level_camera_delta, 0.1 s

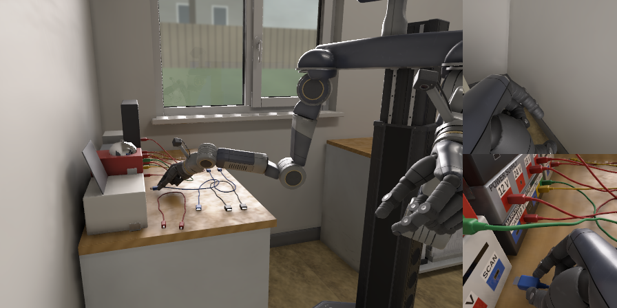R -265 389 1116, -71 69 -16, -22 0 97, 4, tips 15 33 124, 16 59 126, 7 44 65, -10 41 58, -21 40 53. L 214 180 387, -73 68 2, 4 1 100, 18, tips 15 -24 124, 15 -71 125, 6 -43 74, -10 -40 66, -21 -39 60. Base. Camera 1175, 0 23 97, 100 0 0

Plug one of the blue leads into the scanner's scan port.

R491489495502503498496t504528488i505473487m500501498r500501498l500501499 L500500500500500500501t500500500i500500500m500500500r500500499l500500500 B500500500
